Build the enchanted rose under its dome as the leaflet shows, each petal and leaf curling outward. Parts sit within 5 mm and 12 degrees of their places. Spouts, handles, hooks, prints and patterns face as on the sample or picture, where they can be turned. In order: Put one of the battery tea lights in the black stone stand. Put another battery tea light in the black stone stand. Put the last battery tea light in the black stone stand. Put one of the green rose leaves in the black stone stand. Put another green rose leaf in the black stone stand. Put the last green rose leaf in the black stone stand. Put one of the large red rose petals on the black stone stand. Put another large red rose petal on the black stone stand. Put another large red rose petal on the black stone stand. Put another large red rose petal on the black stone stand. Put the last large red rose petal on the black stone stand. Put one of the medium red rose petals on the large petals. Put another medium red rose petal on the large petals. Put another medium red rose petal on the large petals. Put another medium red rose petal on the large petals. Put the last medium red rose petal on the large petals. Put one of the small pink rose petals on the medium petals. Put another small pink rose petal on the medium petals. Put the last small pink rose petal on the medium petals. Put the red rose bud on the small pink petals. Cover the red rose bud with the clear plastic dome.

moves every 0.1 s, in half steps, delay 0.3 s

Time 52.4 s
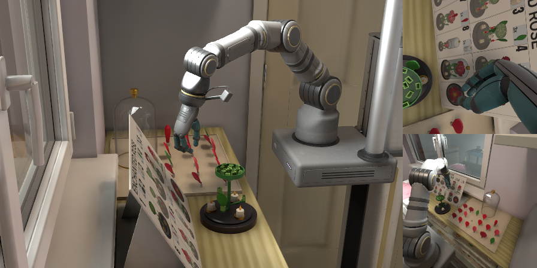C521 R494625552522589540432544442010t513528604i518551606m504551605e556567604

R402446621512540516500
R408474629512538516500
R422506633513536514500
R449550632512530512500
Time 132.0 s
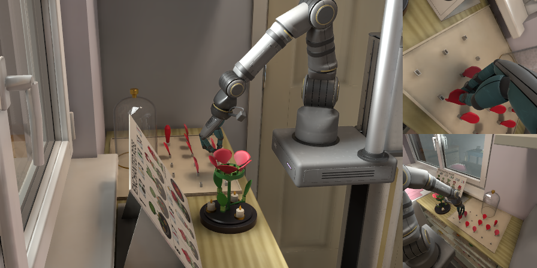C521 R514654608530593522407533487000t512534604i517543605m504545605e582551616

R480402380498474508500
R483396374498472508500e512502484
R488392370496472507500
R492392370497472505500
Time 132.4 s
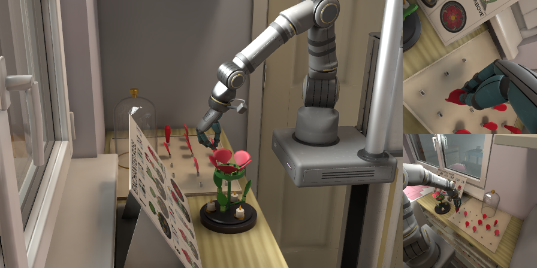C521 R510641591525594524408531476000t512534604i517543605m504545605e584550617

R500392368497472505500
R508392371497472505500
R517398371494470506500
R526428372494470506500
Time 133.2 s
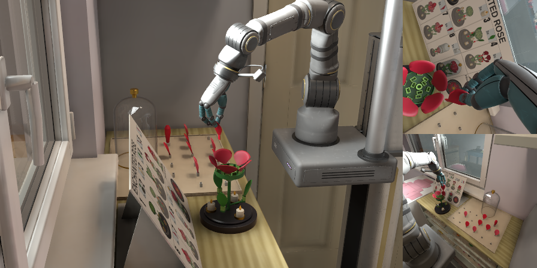C521 R511611551511596526418523448000t512534604i517543605m504545605e585553607

R502578497
R501548503e504508486
hold
hold
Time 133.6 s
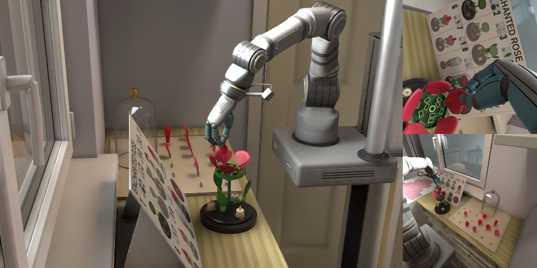C521 R514622541507596526422521442000t512534604i517543605m504545605e585556601

hold
hold
R498502503
R498506503
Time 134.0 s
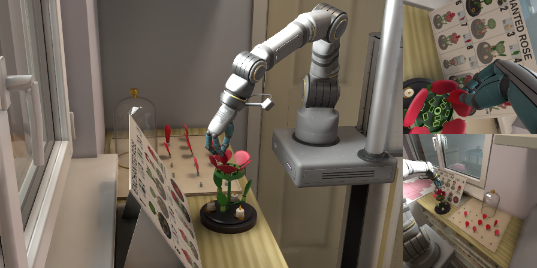C521 R514626542507596525422521442000t512534604i517543605m504545605e585557599

R498508503
R498510503
R498512503
R500514504
R500514504t502510496
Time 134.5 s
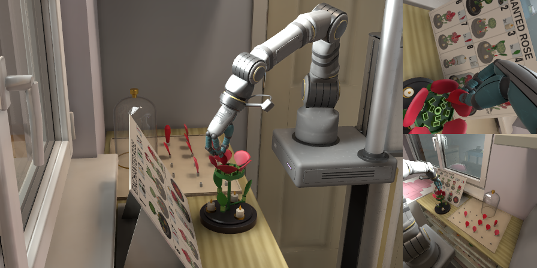C521 R514627542507596525422521442000t512534604i517543605m504545605e585557599

R500516504
R501518503
R501520503
hold
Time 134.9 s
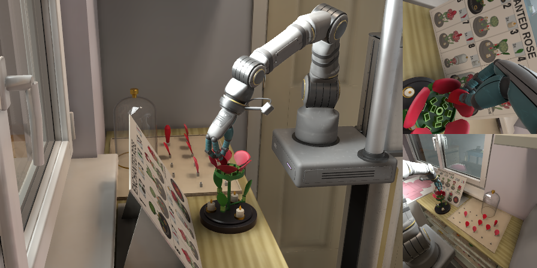C521 R514629542507596525422521442000t512534604i517543605m504545605e585557599

R500510504
hold
Rt503509497
hold
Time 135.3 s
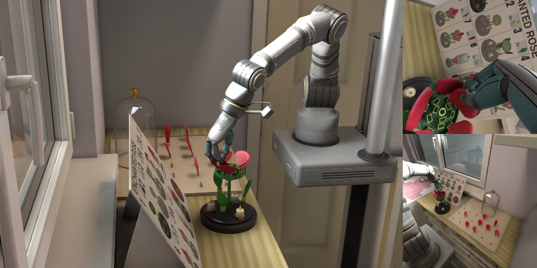C521 R514632542507597525422521442000t512534604i517543605m504545605e585557598

hold
R499504502t501504499i500496499m500498500
R499502502t499500500i500499500m500499500
R499500502t500499500i500501500m500501500
Rt500499500i500502500m500502500
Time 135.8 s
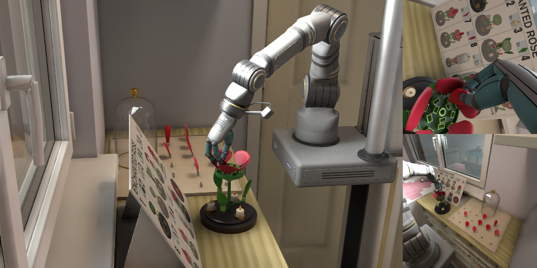C521 R514632542507597525422521442000t513534604i517544606m504545605e585557598

R499498502t501498500i500503500m500503500
R499494502
R498480496
R496462495i500503499
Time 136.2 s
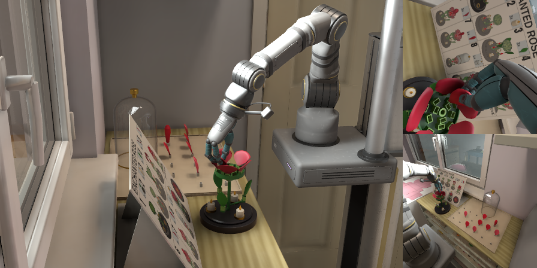C521 R514632542507596525422521442002t512532604i518546606m504547606e585558598

R490438501500504500500t500499500m500501499
R483428518499510497500t500498501i500504500m500502500
R474456561498522492500t500497500
R466498605497532489500t500498500m500502500
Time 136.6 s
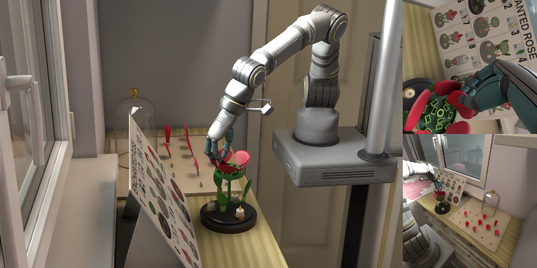C521 R514628541507596525422521442005t513531604i518548605m504549605e585557598

R466536638496536486500
R467554652494538487500
R474560656494536487500
R479560659494534490500
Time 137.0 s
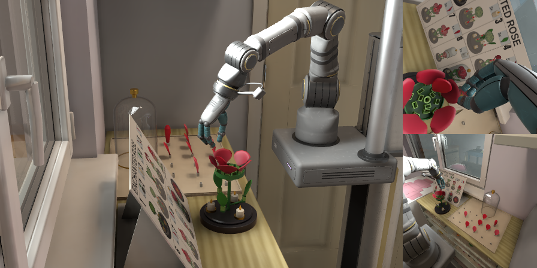C521 R509624554515596522415524454010t513528604i518551606m504551605e584554604

R486560659494530490500
R491560659495528493500e495488541
R496562657495524493500
R501560658495522493500
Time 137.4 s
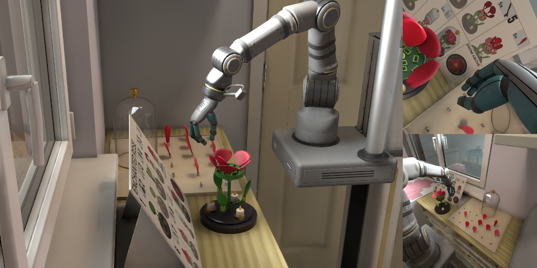C521 R506632576524596516410528468011t513528604i518551606m504551605e583552611

R506560656497520494500
R510560654496518495500
R515562641498516496500
R517562621499512497500
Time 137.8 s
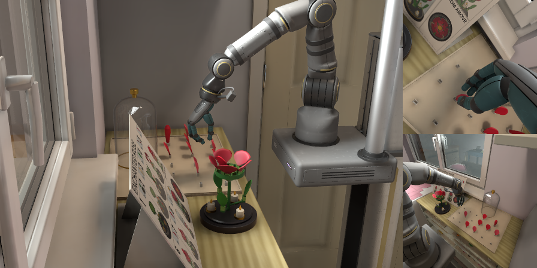C521 R505642601530595509407532480011t513528604i518551606m504551605e581550618

R519558583
R517552547
R511536518
R506520506500500500500
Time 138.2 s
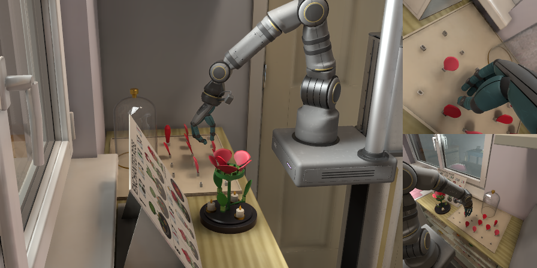C521 R508653624533594504407533488011t513528604i518551606m504551605e577550621

R502506501
hold
hold
hold
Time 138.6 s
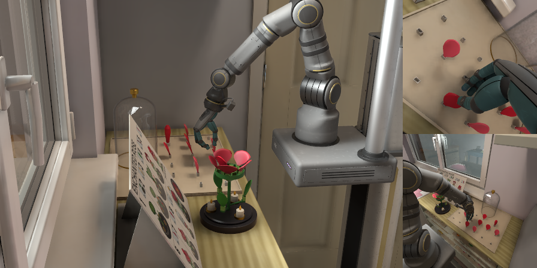C521 R510658627533594505407534488011t513528604i518551606m504551605e575551621

hold
R503508502
R508518502
R511528502
R511528502
R506520501
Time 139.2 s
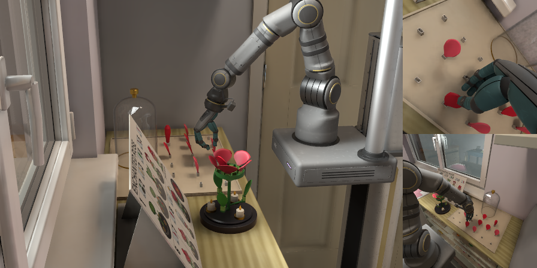C521 R511659627533594504407533488011t513528604i518551606m504551605e574551621

hold
hold
Rt500502500i500496499m500498500
Rt500504500i500494499m500496500
